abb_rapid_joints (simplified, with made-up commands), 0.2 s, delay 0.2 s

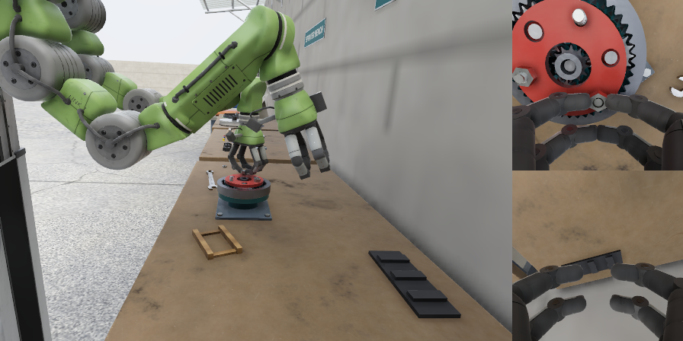R joints 18 2 36 96 127 139 49, 547 -352 198, 40 -14 -91, 48 87 8, 25, tips 18 -21 131, 18 21 130, -18 20 131, -18 -20 131. L joints -20 8 42 59 126 138 90, 535 37 86, 2 2 -100, -53 85 0, 11, tips 18 14 130, 18 -14 130, -18 -6 130, -18 6 130. Torso joints 786. Base. Camera 257 -848 346, 31 91 -26, 95 -31 5
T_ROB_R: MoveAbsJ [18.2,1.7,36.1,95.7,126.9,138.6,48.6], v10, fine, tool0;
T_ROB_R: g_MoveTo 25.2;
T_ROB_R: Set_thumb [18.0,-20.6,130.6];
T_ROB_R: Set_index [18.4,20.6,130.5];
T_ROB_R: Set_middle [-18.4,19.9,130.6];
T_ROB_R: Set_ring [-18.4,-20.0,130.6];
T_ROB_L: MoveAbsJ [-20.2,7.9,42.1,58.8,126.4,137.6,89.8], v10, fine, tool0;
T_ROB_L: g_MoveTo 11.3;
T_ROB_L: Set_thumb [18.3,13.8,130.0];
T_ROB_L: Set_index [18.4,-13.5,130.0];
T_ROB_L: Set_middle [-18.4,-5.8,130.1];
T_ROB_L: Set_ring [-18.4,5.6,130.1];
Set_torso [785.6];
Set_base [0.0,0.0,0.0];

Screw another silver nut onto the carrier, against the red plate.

T_ROB_R: MoveAbsJ [18.3,1.7,36.1,95.6,126.9,138.6,48.6], v10, fine, tool0;
T_ROB_R: g_MoveTo 25.3;
T_ROB_R: Set_thumb [18.0,-20.5,130.6];
T_ROB_R: Set_index [18.4,21.2,130.4];
T_ROB_R: Set_middle [-18.4,20.1,130.7];
T_ROB_R: Set_ring [-18.4,-20.2,130.4];
T_ROB_L: MoveAbsJ [-21.3,4.9,47.4,55.3,132.6,130.7,41.8], v150, fine, tool0;
T_ROB_L: g_MoveTo 0.0;
T_ROB_L: Set_thumb [18.3,5.9,126.1];
T_ROB_L: Set_index [18.4,0.0,123.2];
T_ROB_L: Set_middle [-18.4,6.1,122.9];
T_ROB_L: Set_ring [-18.4,-6.3,122.9];
Set_base [0.0,-0.1,0.0];
